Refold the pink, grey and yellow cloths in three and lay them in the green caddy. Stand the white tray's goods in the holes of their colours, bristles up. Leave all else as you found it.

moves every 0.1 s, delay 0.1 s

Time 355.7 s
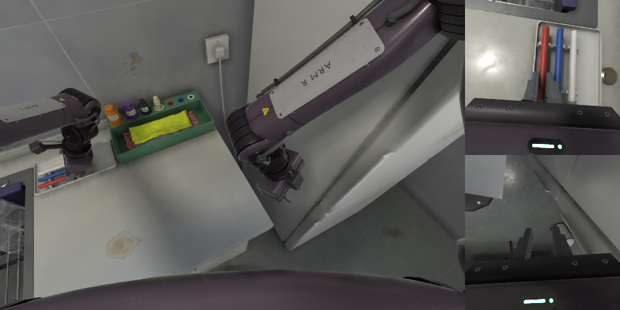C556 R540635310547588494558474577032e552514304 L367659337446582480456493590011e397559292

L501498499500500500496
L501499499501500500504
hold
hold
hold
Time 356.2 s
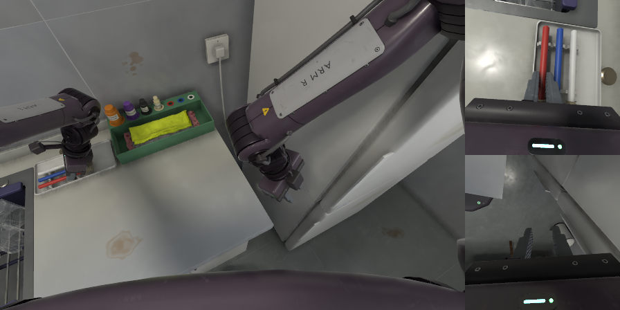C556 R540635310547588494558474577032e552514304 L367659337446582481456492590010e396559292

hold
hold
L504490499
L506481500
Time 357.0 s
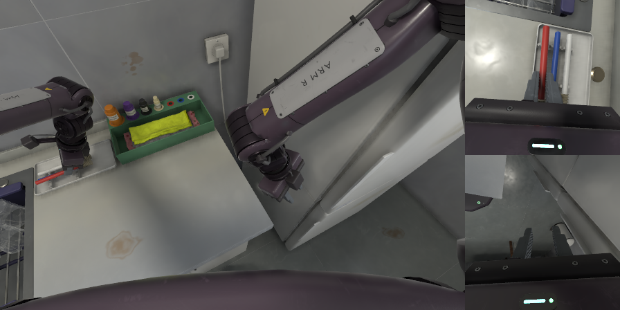C556 R540635310547588494558474577032e552514304 L371648339452587486449486585011e389551286

L509480504513492493500
L510482504513492493500
L511483505513491493500
L512483507513491493500e490492486
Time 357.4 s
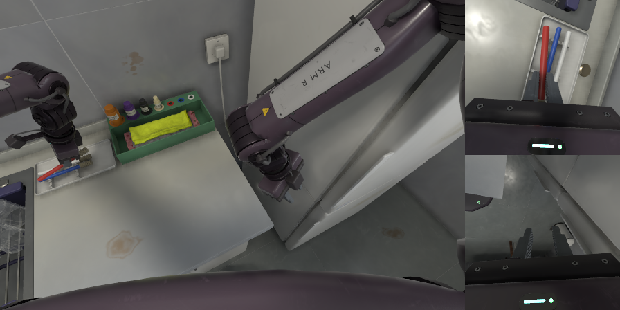C556 R540635310547588494558474577032e552514304 L374641341462592497439477575011e381548277

L513483509513492493500
L514483511513492493500
L516484513513492493500
L517485514513492493500
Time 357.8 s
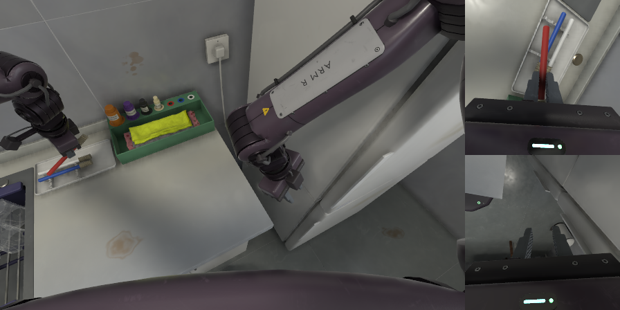C556 R540635310547588494558474577032e552514304 L381633347473595514425470559011e377545270

L518485515513491493500
L519486516513491493500
L520487517513492493500
L520489518513492493500
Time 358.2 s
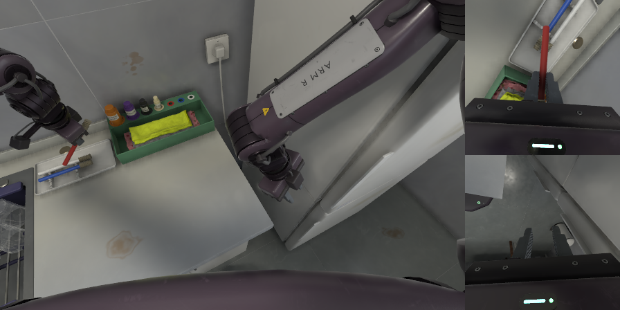C556 R540635310547588494558474577032e552514304 L387628353479594527416469544011e375546267

L521491519513492493500
L523492519513492493500
L526493520513492493500
L529494521514492493500
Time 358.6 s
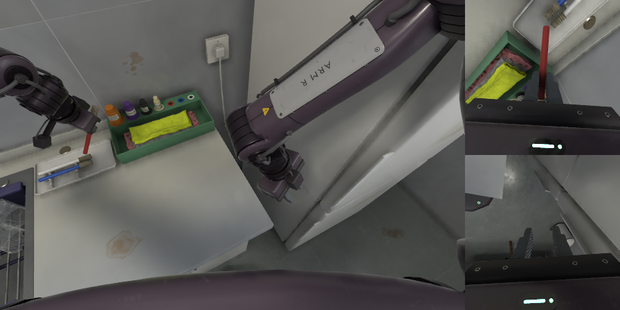C556 R540635310547588494558474577032e552514304 L397625362485589543408471527011e375547267

L532494524514492493500e506501513
L535494525513492493500
L537494527513492493500
L538495527513492493500
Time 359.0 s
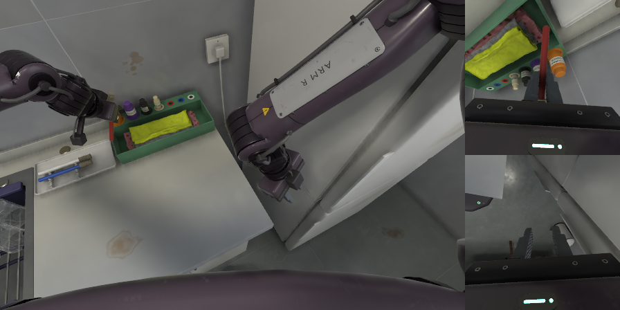C556 R540634310547588494558474577032e552514304 L411622373488580558403478510011e379548273

L537495528514491493500
L537496529513491493500
L535496529512493494500e521508526
L533497531511494495500e525507527
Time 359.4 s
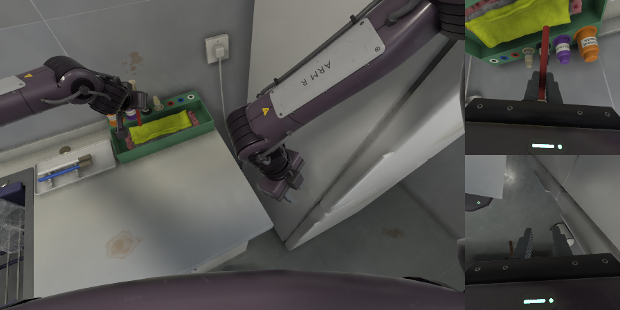C556 R540634310547588494558474577032e552514304 L428621386487569571401489493011e387552284

L529499534510494495500e528511526
L526501537509495496500e530511526
L517504534507496497500e530510522
L508506529504498498500e526509517
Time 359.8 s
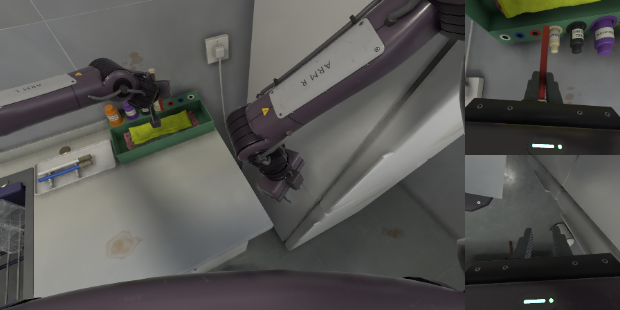C556 R539635310547588494558474578032e552514304 L440622404485559580402499482011e399556294

L500507524
L497507518501500500500
L497504508
hold
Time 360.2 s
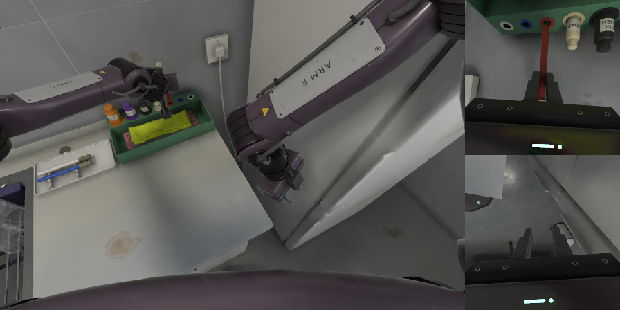C556 R539634309547588494558474578032e552514303 L440625412485557581402500482011e405559297

L500498499
hold
L500499499
L500501499
L500503500
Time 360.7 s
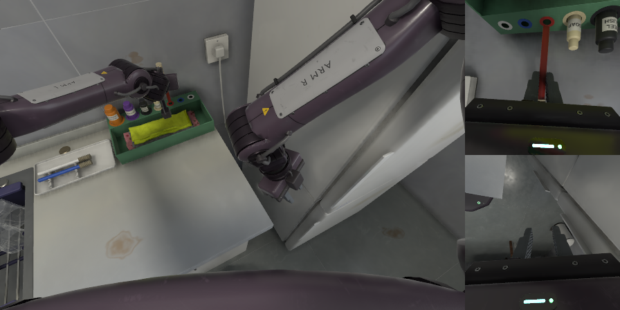C556 R539634310547588494558474577032e552514303 L439625412485557581402500482011e405559297

L501504500
L501504499
L501504498
L500505498
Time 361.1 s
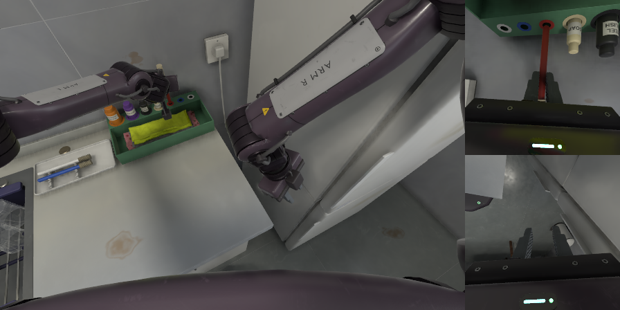C556 R539634309547588494558474577032e552514303 L440628413485557581402500482011e406560298

L500505499
L500505499
L501504498
L501504498
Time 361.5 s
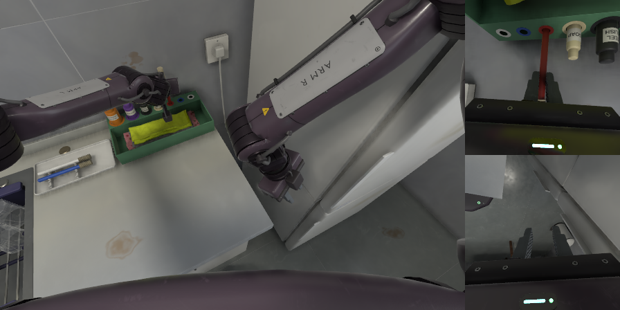C556 R539634309547588494558474578032e552514303 L439630413485557581402500482011e406561298

L501504499
L500504499
L501505498
L501505498
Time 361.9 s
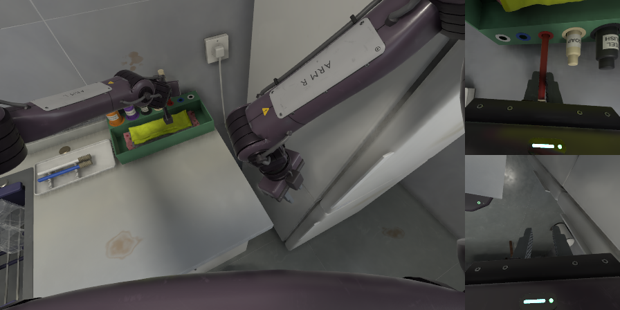C556 R539634309547588494558474577032e552514303 L439633413485557581402500482011e407563298

L501504499
L501504499
L501504499
L500504499
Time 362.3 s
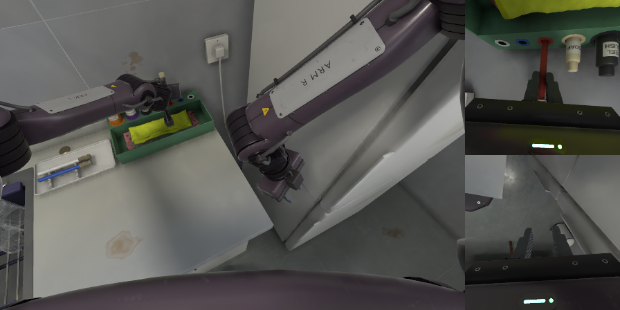C556 R539634309547588494558474577032e552514303 L440635413485557581402500482011e408564298

L500504498e506501503
L500504498
L501504499
L501505499
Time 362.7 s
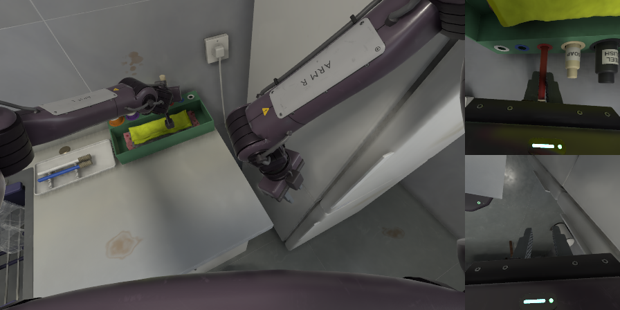C556 R539634309547588494558474577032e552514303 L439637413485557581402500482011e409564298

L501504499
L501504498
L501505498
L500504499
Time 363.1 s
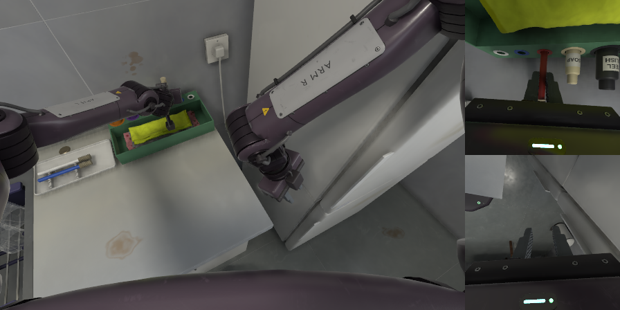C556 R539634309547588494558474577032e552514303 L440640413485557581402500482011e410566298

L500504498
hold
L500500500500500500500
L500500499499500500500
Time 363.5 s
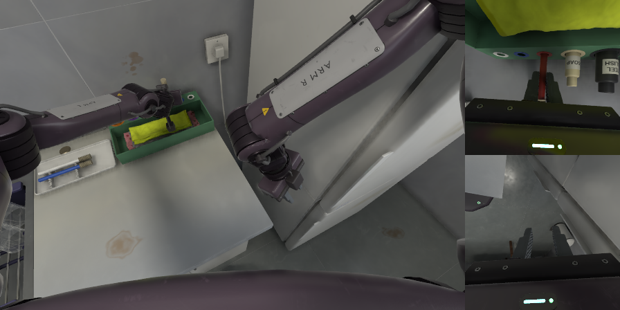C556 R539634310547588494558474577032e552514304 L439640413485557581402500482011e410566299

hold
hold
hold
hold
L501500498500500500510
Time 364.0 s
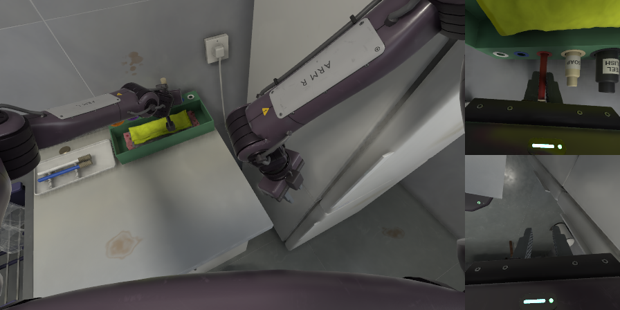C556 R539634310547588494558474578032e552514304 L439640413485557581402500482011e410566298

L501500498499500501508
hold
hold
hold
hold
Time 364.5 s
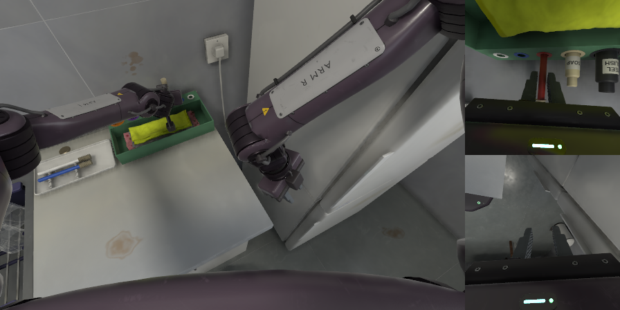C556 R539634310547588494558474578032e552514303 L439641413485557580402499482019e410566298

hold
hold
hold
hold
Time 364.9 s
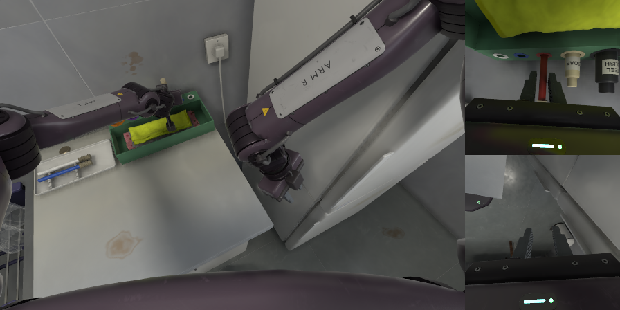C556 R539634309547588494558474577032e552514303 L440641413485557580402499482019e410566299

hold
hold
L500498499
hold
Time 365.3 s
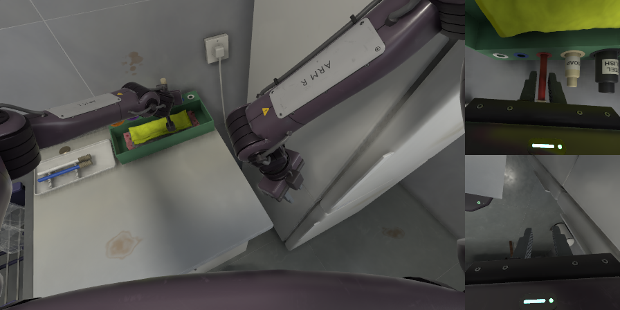C556 R539634309547588494558474577032e552514303 L439640413485557580402499482019e410566298

hold
hold
L502494491
L503488483
L504483477
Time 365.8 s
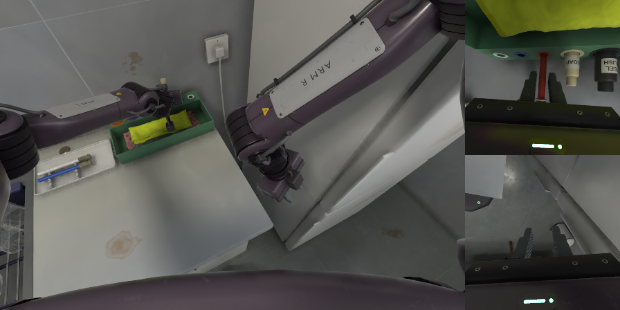C556 R539634309547588494558475578032e552514303 L440638409485557580402499482019e406564297

L504481472499501500500
L496482469495504503500e478486488
L485484468490506506500e478483487
L475488466487507507500e476482484
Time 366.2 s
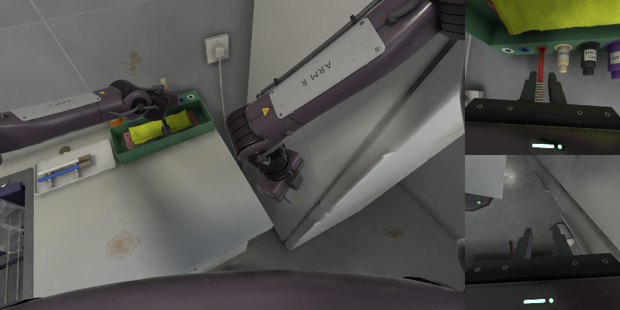C556 R539634310547588494558474577032e552514304 L439631398486561578401495486019e395558291

L467490465487508507500
L464493466487508508500
L464496468487508508500
L468499473486508508500
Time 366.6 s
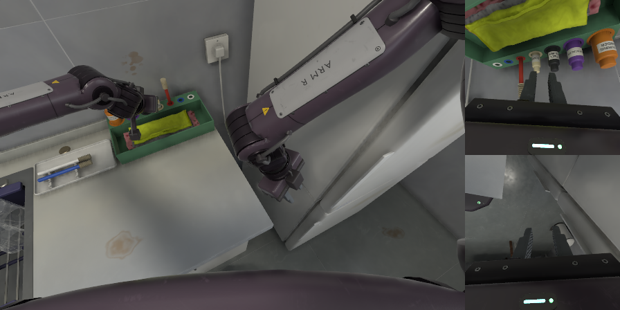C556 R540634310547588494558474577032e552514304 L425627384487573567401483500019e384552281

L471502476486508508500
L472503478486508508500e496491495
L472503479486508507500e497491497
L473503479487508507500e497493499
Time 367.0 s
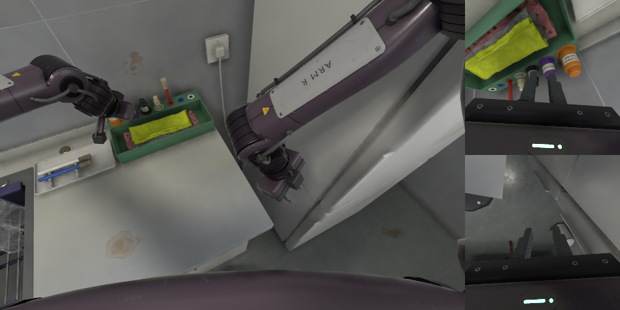C556 R540634310547588494558475577032e552514304 L409628373485585551406472519019e381548277

L474504479487508508500
L475503481487508508500
L476504481487508508500
L478504482487508508500
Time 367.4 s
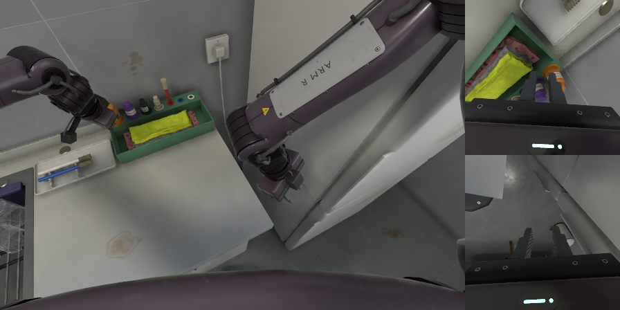C556 R540634310547588494558474577032e552514304 L399630366481591537412467534019e380546276

L478504483487508508500
L480505483487508508500
L481505483487507508500
L482506483487507507500
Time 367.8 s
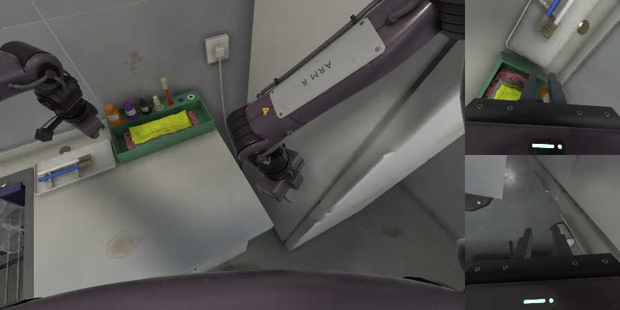C556 R540634310547588494558474577032e552514304 L388633357472594520423466554019e382546278

L482508484487508507500
L483509485487508508500
L484510485487508508500
L485511486487508508500e515503518
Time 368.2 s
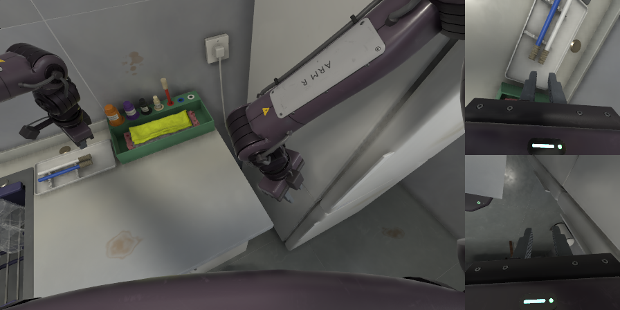C556 R540634310547588494558474577032e552514304 L380638351463593505434470569019e386546282

L485512487487508508500e517503519
L485513489487508508500
L486515489488508508500
L487516491489508507500
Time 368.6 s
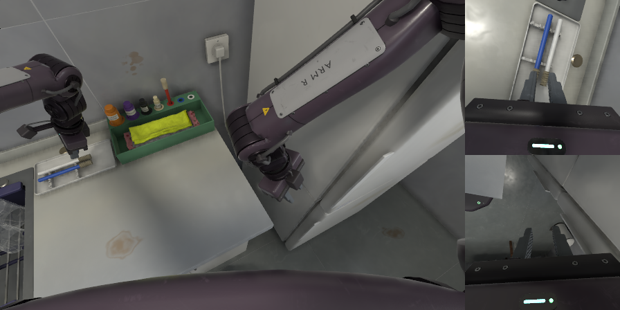C556 R540634310547588494558474577032e552514304 L374644347453588493445477581019e392549289

L489516492490507506500
L492514494492505505500
L495510496494504504500
L497504497
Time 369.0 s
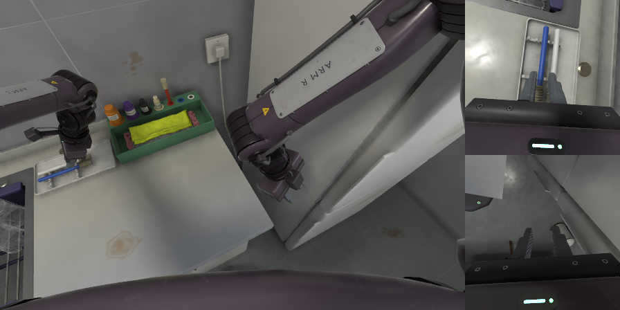C556 R540634310547588494558474578032e552514303 L368651344444582485456486588019e398554293

L500500498499500501500
hold
hold
L501499499500500500497
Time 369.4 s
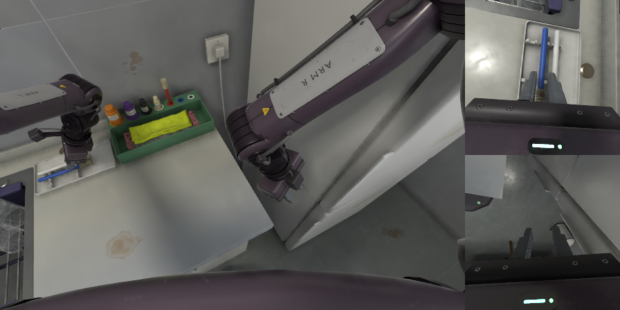C556 R540634310547588494558474577032e552514304 L368652344444581484456486589019e399555294

L500501499
L499503498
L499504497
L498504497501500501500
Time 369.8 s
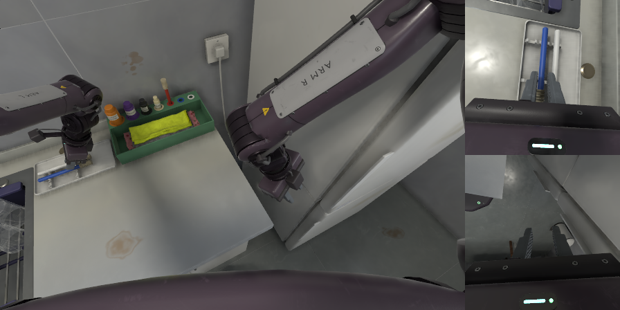C556 R540634310547588494558474577032e552514304 L368653344444581484456487589016e399556294

L498503498
L499503498
L499503498
L498503498
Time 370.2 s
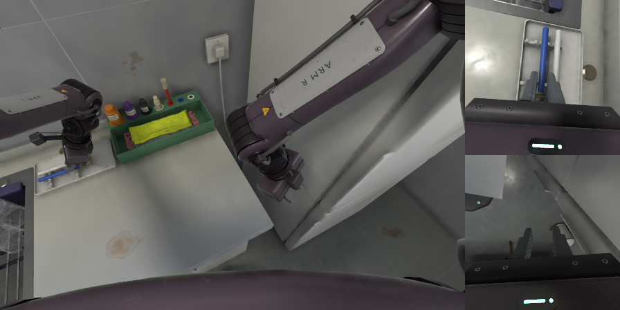C556 R540634310547588494558474578032e552514304 L366655344443581485456486589016e399557294

L498503498
L498504497
L498504497
L498503498
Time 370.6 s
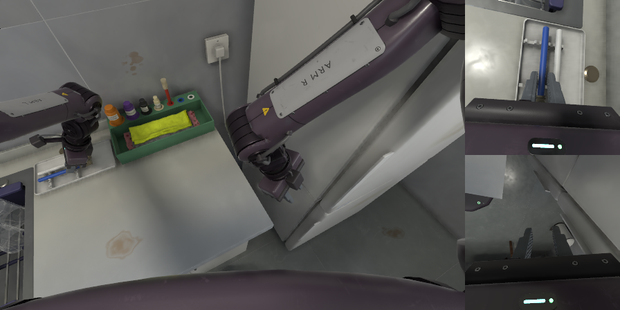C556 R540634310547588494558474577032e552514304 L365658343443581485456486589016e399558294

L498502498
L498502498
hold
hold
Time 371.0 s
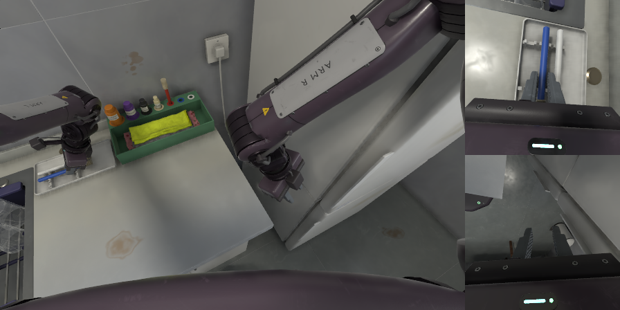C556 R540634310547588494558474577032e552514304 L364659343443581485456486589016e399559294

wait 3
L501498498
hold
hold
L501499498500500500494
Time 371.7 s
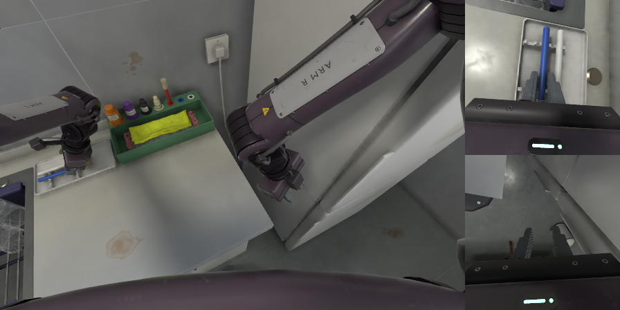C556 R540634310547588494558474577032e552514304 L364659343443581485456486589016e399559294

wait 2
L501498499
hold
L501498499500500500496
hold
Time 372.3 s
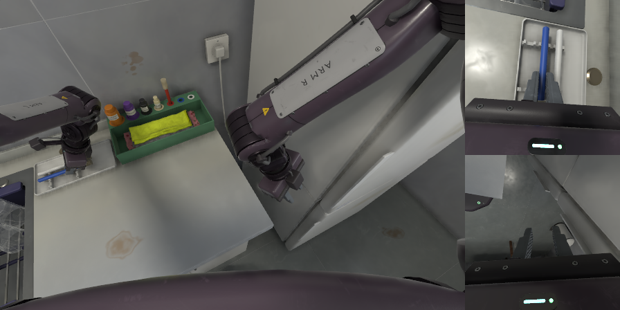C556 R540634310547588494558474577032e552514304 L364659343443581485456486589010e399559294

L502499498500500500496
L502499498500500500504
hold
hold
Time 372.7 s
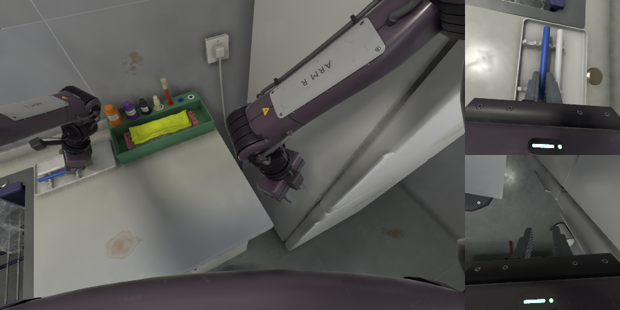C556 R540634310547588494558474577032e552514304 L364659343444581485456486589010e399559294

hold
hold
hold
L503490499
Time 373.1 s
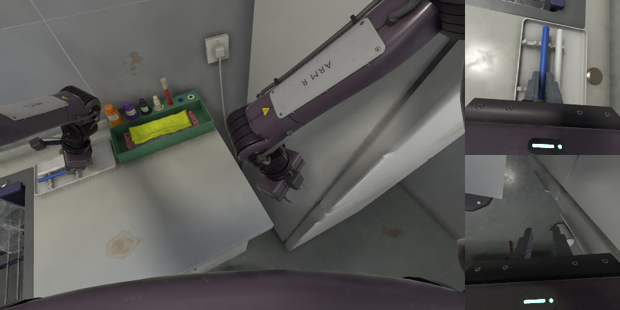C556 R540634310547588494558474577032e552514304 L364659343444581485456486589011e399559294

L506481500501500500500
L508477501505498498500
L509476501508495495500
L510477502511493493500
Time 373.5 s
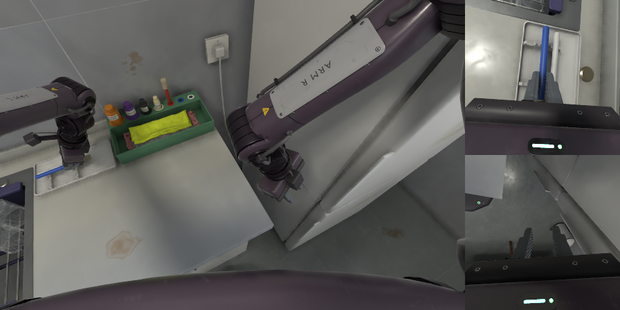C556 R540634310547588494558474578032e552514303 L367650344447584489452482586011e393552290

L510478503513491493500
L510480504513491492500
L511482505513492492500
L513483507513492492500
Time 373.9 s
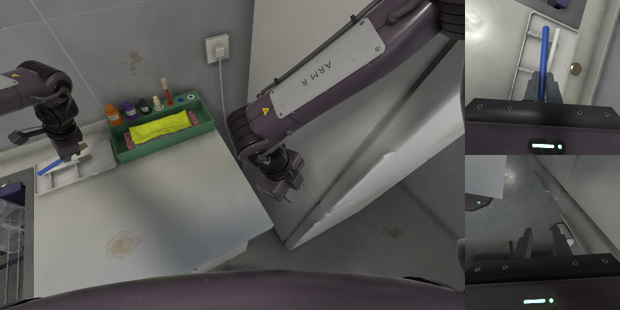C556 R540634310547588494558474577032e552514304 L372641346460592502437471572011e385547281

L515483508513492492500e490491486
L516483509514491492500e491493488
L518484510514491493500
L520485511513492492500
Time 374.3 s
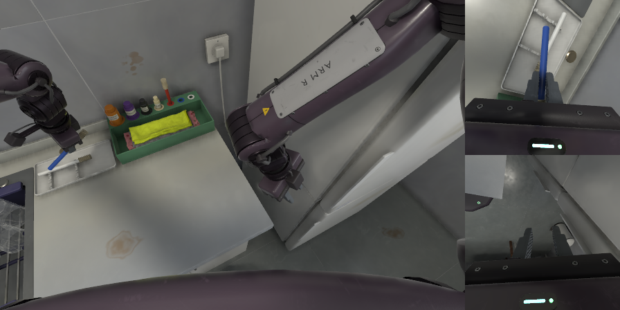C556 R540634310547588494558474577032e552514304 L379634351470594516425466557011e379544274

L520485513513492492500
L521486514513492492500
L523487515513492492500
L525489515514492493500
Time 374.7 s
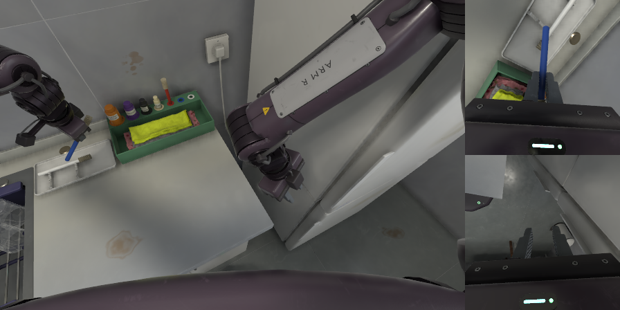C556 R540634310547588494558474577032e552514304 L389628358478592532414466539011e377545270

L526490516514492493500
L527491517514492492500
L528492518513492492500
L530493519513492493500
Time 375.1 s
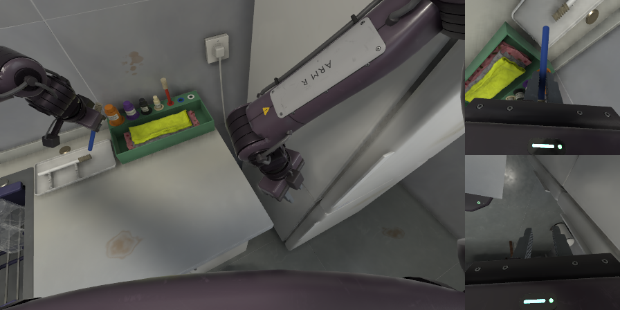C556 R540634310547588494558474577032e552514304 L401625366484586548407471521011e376546269

L535494522512492493500e509501515
L538494524512493493500e511501520
L541494526513493493500
L542495527513493493500
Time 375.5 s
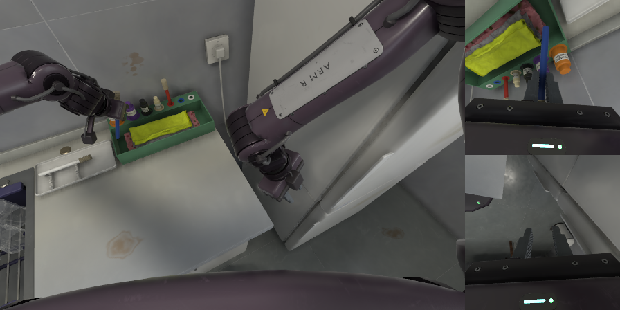C556 R540634310547588494558474578032e552514304 L415623376486579560403478507011e381548276

L543494528512492493500
L543495529512492493500
L542495529513493493500e526507526
L539496529512494494500
